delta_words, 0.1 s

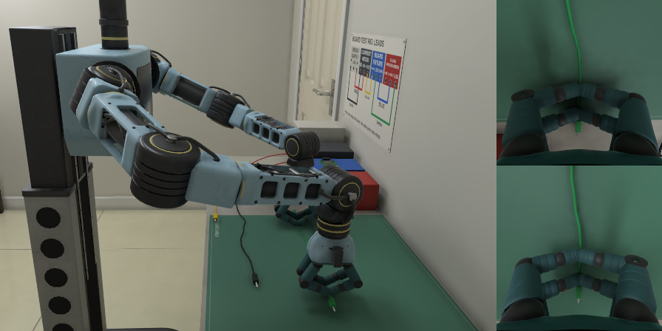R 165 498 702, 0 100 0, 100 0 6, 0, tips 19 -4 110, 19 5 108, -19 5 107, -19 -5 107. L 143 516 1026, 0 100 0, -100 0 -4, 0, tips 19 5 109, 19 -5 109, -19 -5 107, -19 5 106. Base. Camera 509, 1 33 95, 100 -3 0

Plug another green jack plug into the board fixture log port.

R left 6 up 26 away 2 ccw 1 tipright 1t500514487i500482484m500486487r500514486 L left 7 up 25 away 2 cw 1 tipright 1t500487489i500518483m500513488r500487488 B500500500
